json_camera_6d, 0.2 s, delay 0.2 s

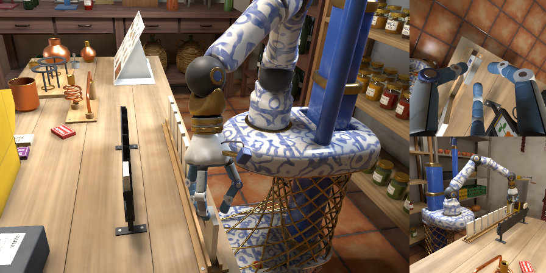R 10 139 662, 3 99 15, -97 7 -22, 38, tips 0 -27 146, 23 14 146, -23 14 147. Base. Camera 577, 5 -87 -48
{"arm": {"position": [0.010, 0.139, 0.662], "rotation": [0.222, 0.140, -0.965, -0.974, 0.066, -0.215], "gripper": 0.038, "thumb": [0.000, -0.027, 0.146], "index": [0.023, 0.014, 0.146], "middle": [-0.023, 0.014, 0.147]}, "base": [0.000, 0.000, 0.000]}

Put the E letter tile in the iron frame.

{"arm": {"position": [0.006, 0.155, 0.673], "rotation": [0.225, 0.144, -0.964, -0.974, 0.059, -0.219], "gripper": 0.017, "thumb": [0.000, -0.015, 0.146], "index": [0.013, 0.008, 0.146], "middle": [-0.013, 0.007, 0.147]}, "base": [0.000, 0.000, 0.000]}
